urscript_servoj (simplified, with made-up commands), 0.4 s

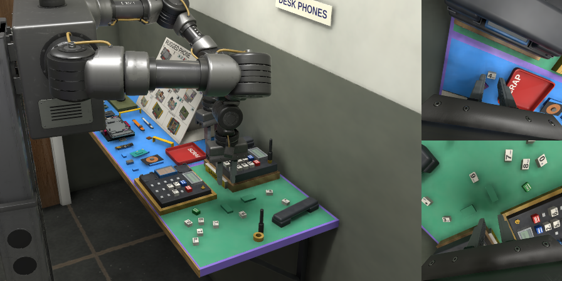R joints 87 11 -116 98 -64 -6 89, 465 -96 71, -1 0 -100, -100 3 1, 28. L joints 87 22 -123 91 -56 -3 -91, 518 204 42, 0 0 -100, -94 -34 0, 28. Torso joints 811. Base. Camera 27 -1367 881, 26 85 -45, 96 -30 0
right: servoj([1.5165, 0.1848, -2.0313, 1.7155, -1.1150, -0.1111, 1.5467])
right: rq_move(191)
left: servoj([1.5167, 0.3774, -2.1480, 1.5799, -0.9753, -0.0606, -1.5955])
left: rq_move(191)
set_torso([0.811])
set_base([0.000, 0.000, 0.0000])

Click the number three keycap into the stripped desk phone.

right: servoj([1.5116, 0.1191, -2.0633, 1.2730, -1.0731, 0.0823, 1.3868])
left: servoj([1.5211, 0.3792, -2.1467, 1.5853, -0.9781, -0.0593, -1.5931])
set_torso([0.808])
set_base([0.000, 0.000, 0.0001])
